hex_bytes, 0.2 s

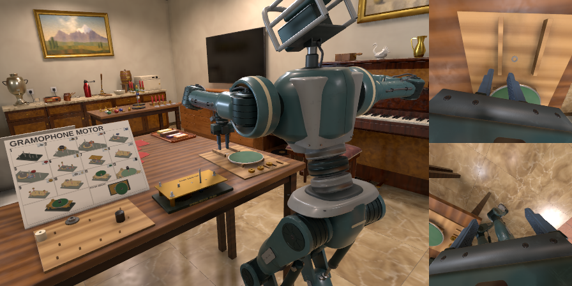R 522 297 1265, 0 100 0, 99 0 -14, 101. L 20 411 1326, 0 100 -1, 94 0 34, 30. Base. Camera 1272, -2 28 96, 100 6 0

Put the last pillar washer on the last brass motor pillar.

8008008008008008001478FE93A88980B80E86FBA6800800800
